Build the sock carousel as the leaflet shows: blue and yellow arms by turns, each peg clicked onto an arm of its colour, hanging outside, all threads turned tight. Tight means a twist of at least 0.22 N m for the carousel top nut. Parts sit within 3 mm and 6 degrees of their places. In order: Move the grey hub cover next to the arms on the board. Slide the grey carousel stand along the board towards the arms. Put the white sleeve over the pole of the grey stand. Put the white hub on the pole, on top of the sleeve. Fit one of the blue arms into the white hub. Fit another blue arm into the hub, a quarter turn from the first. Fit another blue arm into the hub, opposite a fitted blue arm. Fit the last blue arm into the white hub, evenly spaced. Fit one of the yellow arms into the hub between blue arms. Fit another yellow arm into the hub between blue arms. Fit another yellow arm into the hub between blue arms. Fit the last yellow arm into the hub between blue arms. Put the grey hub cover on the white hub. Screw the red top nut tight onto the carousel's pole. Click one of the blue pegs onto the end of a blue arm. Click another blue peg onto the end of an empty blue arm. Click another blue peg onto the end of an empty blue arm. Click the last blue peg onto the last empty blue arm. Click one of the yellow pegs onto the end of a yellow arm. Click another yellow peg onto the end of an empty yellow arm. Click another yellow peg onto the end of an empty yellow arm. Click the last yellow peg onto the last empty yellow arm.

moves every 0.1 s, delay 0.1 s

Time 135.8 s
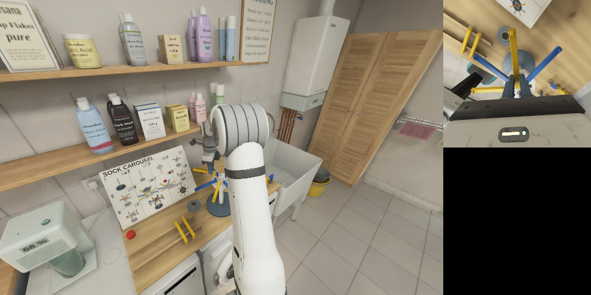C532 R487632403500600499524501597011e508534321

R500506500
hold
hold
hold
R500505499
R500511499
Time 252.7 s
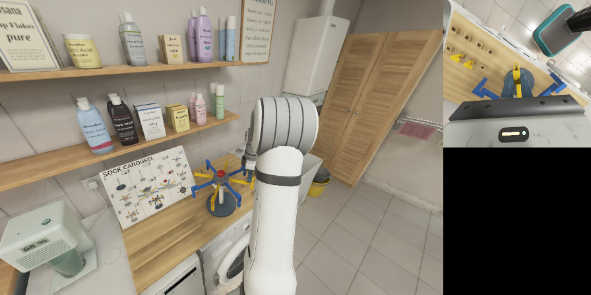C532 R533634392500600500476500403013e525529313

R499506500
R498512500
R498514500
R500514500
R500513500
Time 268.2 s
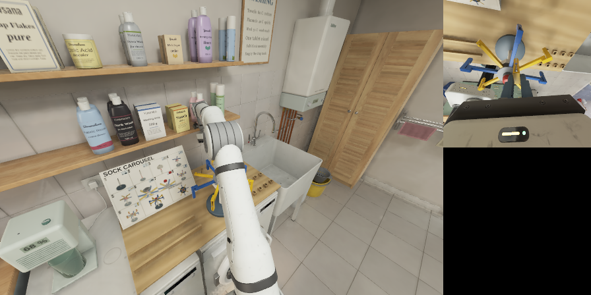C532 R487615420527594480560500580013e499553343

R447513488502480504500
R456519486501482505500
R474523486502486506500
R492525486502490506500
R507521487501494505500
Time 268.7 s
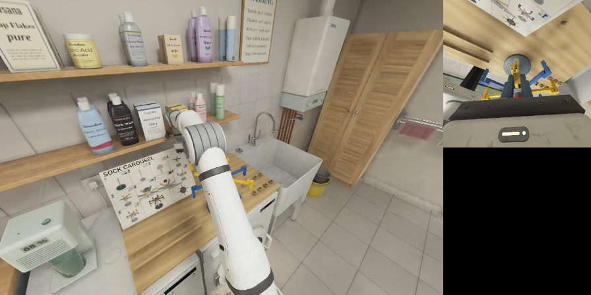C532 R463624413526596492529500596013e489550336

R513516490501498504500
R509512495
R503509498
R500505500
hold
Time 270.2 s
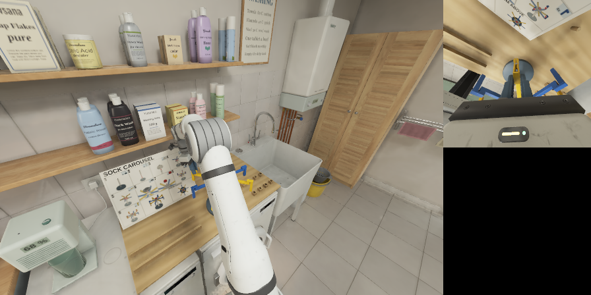C531 R466637409520598496524499597013e491547334

hold
hold
R500502500
R500496500
R500496500
hold
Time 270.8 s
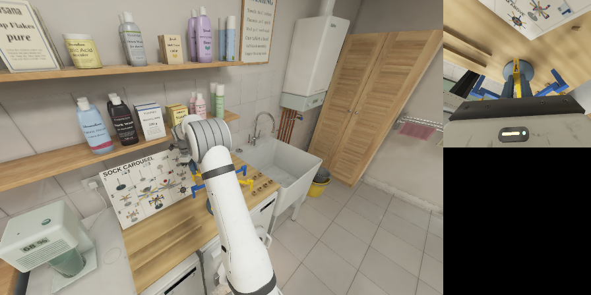C532 R466637409521598495524500597013e491547334

hold
R500503500
R500508500500500500515
R500507500
hold
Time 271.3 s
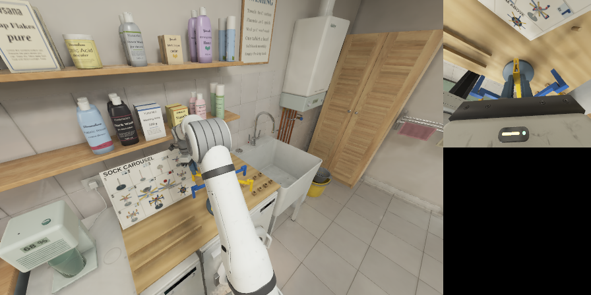C531 R466637409520598495524499597014e491547334

hold
hold
hold
hold
hold
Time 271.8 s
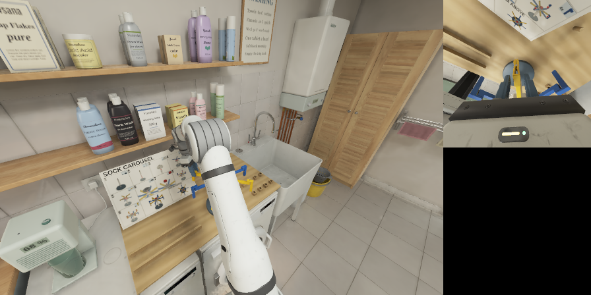C532 R466639409520598495524500597028e491548335

R499491500
R500481500500500500506
R512475499500500501500
R528475498500500501520
R544477498501500502500
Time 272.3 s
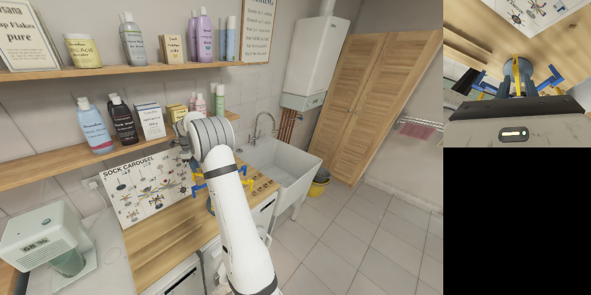C532 R470631409520598495524500597034e493545332

R553481497501500503519
R556485496501500504500
R558489495501500504509
R558493495501500503500
R559495496501500503505
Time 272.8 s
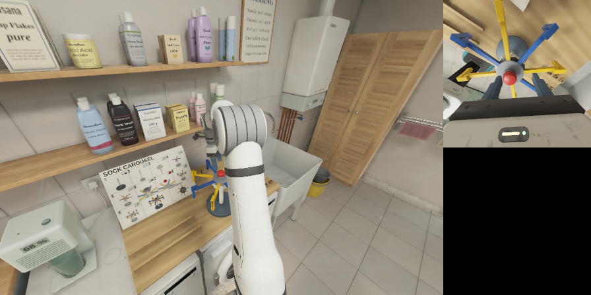C532 R499623407513599497524500597065e508536324

R559496496501500503500
R559497496501500504500
R558497495500500504500
R558498495500500503500
R559498496501500503500
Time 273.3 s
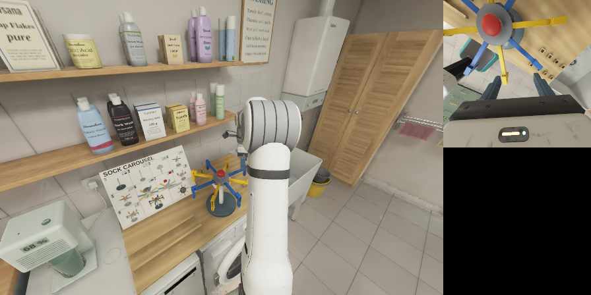C532 R530621404505600498524500597070e522532319

R559498496501500503500
R556497496501500502500
R551497497501500502500
R539496498
R526497498
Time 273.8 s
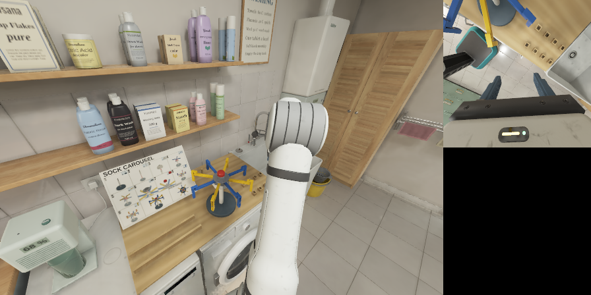C532 R560620402500600500524500597070e533533318

R513499499
hold
hold
hold
hold
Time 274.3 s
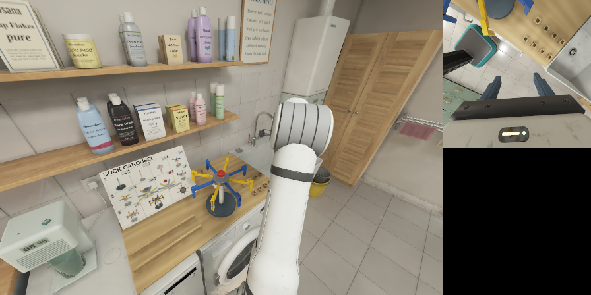C532 R565619402500600500524500597070e536533319

hold
hold
hold
hold
hold
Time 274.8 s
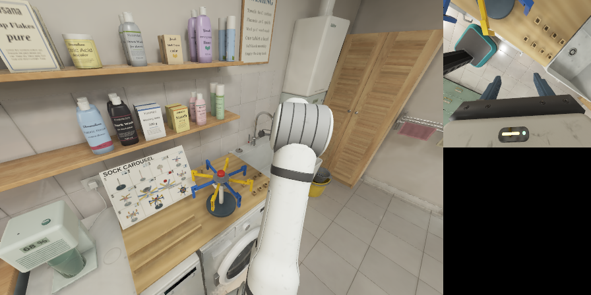C532 R565619402500600500524500597070e536533319

done
